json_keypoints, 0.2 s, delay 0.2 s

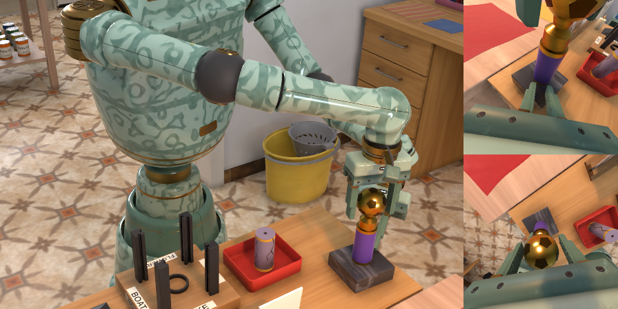R 606 -31 161, 1 -1 -100, -59 -81 0, 70. L 595 9 50, 20 -78 -59, -97 -25 0, 20. Base. Camera 986 -872 816, -56 64 -52, 75 66 1
{"right": {"points": [605.7, -29.7, 281.3, 632.9, 5.7, 161.2, 580.1, -67.2, 161.5]}, "left": {"points": [571.1, 102.8, 120.5, 575.7, 3.7, 50.1, 614.7, 13.7, 50.1]}, "base": [0.0, 0.0, 0.000]}

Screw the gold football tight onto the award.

{"right": {"points": [606.3, -29.7, 279.8, 627.1, -3.3, 159.7, 586.7, -58.1, 160.0]}, "left": {"points": [570.5, 102.1, 112.4, 574.1, 4.5, 39.9, 613.1, 14.4, 39.6]}, "base": [0.0, 0.1, 0.000]}
